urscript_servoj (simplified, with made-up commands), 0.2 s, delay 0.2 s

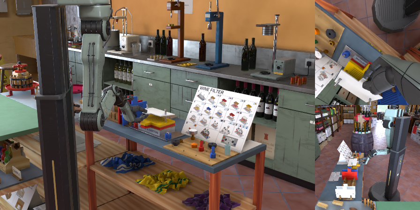R joints -81 -22 125 -28 -68 -139, 282 353 125, 73 67 -13, -11 -7 -99, 0, tips 19 48 148, 31 65 150, 8 66 149, -13 51 67. Torso joints 699. Base. Camera 353 -1784 763, 0 96 -27, 100 0 -1
servoj([-1.4146, -0.3753, 2.1873, -0.4898, -1.1815, -2.4176])
rq_move(255)
set_thumb([0.019, 0.048, 0.148])
set_index([0.031, 0.065, 0.150])
set_middle([0.008, 0.066, 0.149])
set_ring([-0.013, 0.051, 0.067])
set_torso([0.699])
set_base([0.000, 0.000, 0.0000])

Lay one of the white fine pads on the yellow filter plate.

servoj([-1.3628, -0.3269, 2.1782, -0.3799, -1.2930, -2.5127])
set_thumb([0.021, 0.063, 0.142])
set_index([0.029, 0.058, 0.147])
set_middle([0.008, 0.060, 0.147])
set_base([0.000, 0.000, 0.0003])
